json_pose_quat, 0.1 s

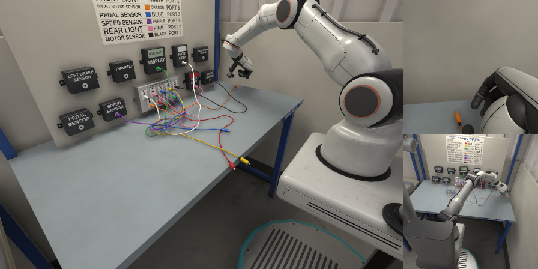R 751 -513 81, 45 -19 -87, -42 -91 -2, 20, tips 24 37 154, 24 96 157, 9 62 105, -14 57 94, -30 55 85. Base. Camera 86 584 422, 57 -64 -52, -76 -65 -2
{"arm": {"position": [0.751, -0.513, 0.081], "rotation": [0.045, 0.945, -0.210, 0.246], "gripper": 0.020, "thumb": [0.024, 0.037, 0.154], "index": [0.024, 0.096, 0.157], "middle": [0.009, 0.062, 0.105], "ring": [-0.014, 0.057, 0.094], "little": [-0.030, 0.055, 0.085]}, "base": [0.000, 0.000, 0.000]}

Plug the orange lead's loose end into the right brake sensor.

{"arm": {"position": [0.758, -0.541, 0.046], "rotation": [0.064, 0.939, -0.224, 0.252], "index": [0.024, 0.096, 0.156], "middle": [0.009, 0.062, 0.106], "ring": [-0.014, 0.057, 0.093]}}
